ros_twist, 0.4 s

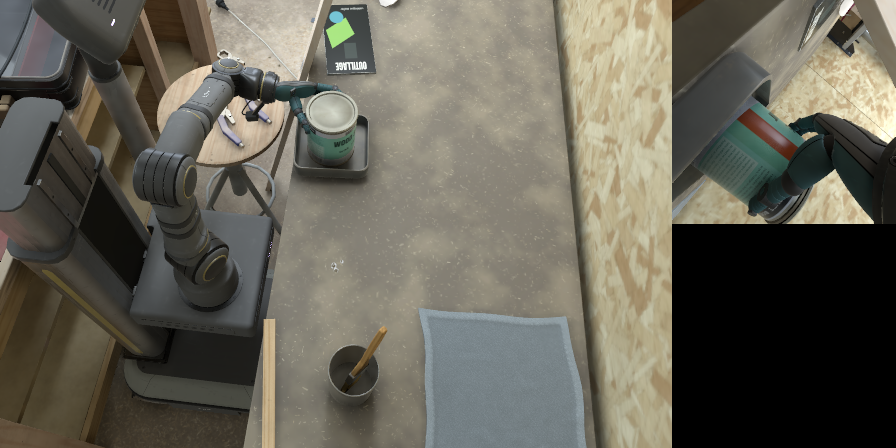R 292 283 96, 76 -63 -16, 64 76 1, 81, tips 12 -13 102, 19 89 104, 5 91 105. Camera 365 -435 1015, -2 46 -89, 99 11 3

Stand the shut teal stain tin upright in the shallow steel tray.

twist: {linear: {x: 0.000, y: -0.002, z: -0.002}, angular: {x: 0.00, y: 0.00, z: 0.00}}
gripper: {position: 0.081}
thumb: {thumb_x: 0.005, thumb_y: -0.096, thumb_z: -0.006}
index: {index_x: 0.005, index_y: 0.108, index_z: -0.003}
middle: {middle_x: 0.003, middle_y: 0.060, middle_z: -0.004}
